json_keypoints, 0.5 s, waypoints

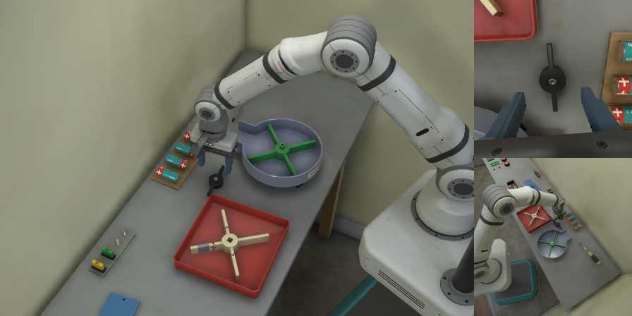R 570 286 74, 0 -1 -100, 91 42 -1, 64. Base. Camera -209 954 1268, 48 -46 -75, -69 -72 0
{"arm": {"points": [570.4, 286.6, 194.4, 531.9, 267.8, 74.6, 608.3, 303.3, 74.1]}, "base": [0.0, 0.0, 0.000]}

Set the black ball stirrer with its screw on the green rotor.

{"arm": {"points": [569.8, 286.3, 163.7, 531.4, 269.2, 43.7, 608.1, 304.0, 43.7]}, "base": [-0.1, 0.0, 0.001]}
